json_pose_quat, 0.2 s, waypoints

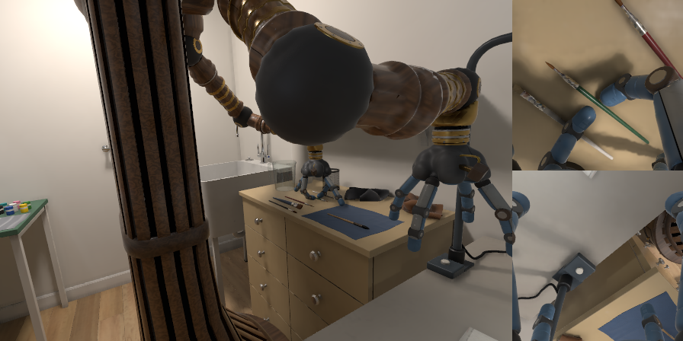R 369 -524 247, 0 0 -100, 0 100 0, 195, tips 0 -110 179, 109 0 179, 0 109 179, -110 0 179. L 538 48 147, -1 0 -100, -100 2 1, 16, tips 0 18 162, 145 0 158, 0 -18 162, -143 0 160. Base. Camera -218 -781 494, 48 86 -18, 86 -50 -7
{"right": {"position": [0.369, -0.524, 0.247], "rotation": [0.001, 0.000, -1.000, -0.001], "gripper": 0.195, "thumb": [0.000, -0.110, 0.179], "index": [0.109, 0.000, 0.179], "middle": [0.000, 0.109, 0.179], "ring": [-0.110, 0.000, 0.179]}, "left": {"position": [0.538, 0.048, 0.147], "rotation": [0.002, 0.699, -0.715, -0.003], "gripper": 0.016, "thumb": [0.000, 0.018, 0.162], "index": [0.145, 0.000, 0.158], "middle": [0.000, -0.018, 0.162], "ring": [-0.143, 0.000, 0.160]}, "base": [0.000, 0.000, 0.000]}

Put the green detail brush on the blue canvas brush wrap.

{"right": {"rotation": [0.001, -0.001, -1.000, 0.000]}, "left": {"position": [0.538, 0.048, 0.146], "gripper": 0.008, "thumb": [0.000, 0.014, 0.163], "middle": [0.000, -0.014, 0.163], "ring": [-0.146, 0.000, 0.158]}}
